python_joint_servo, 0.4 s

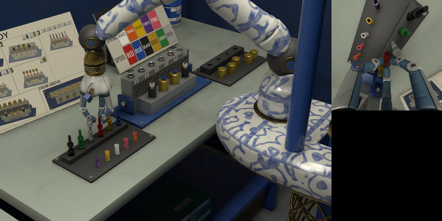R joints -38 42 1 84 -1 54 40, 477 337 93, 0 0 -100, 100 0 0, 18, tips 0 -17 146, 15 9 147, -14 8 147. Torso joints 541. Base. Camera -531 1280 938, 54 -67 -52, -78 -62 -1
arm.servo_j([-0.664, 0.740, 0.022, 1.462, -0.017, 0.943, 0.690])
arm.gripper.move(0.018)
arm.move_thumb(0.000, -0.017, 0.146)
arm.move_index(0.015, 0.009, 0.147)
arm.move_middle(-0.014, 0.008, 0.147)
torso.move(0.541)
base.move(0.000, 0.000, 0.000)

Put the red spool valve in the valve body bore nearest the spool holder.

arm.servo_j([-0.664, 0.746, 0.022, 1.465, -0.017, 0.933, 0.691])
arm.gripper.move(0.004)
arm.move_thumb(0.000, -0.010, 0.147)
arm.move_index(0.008, 0.005, 0.147)
arm.move_middle(-0.008, 0.004, 0.147)
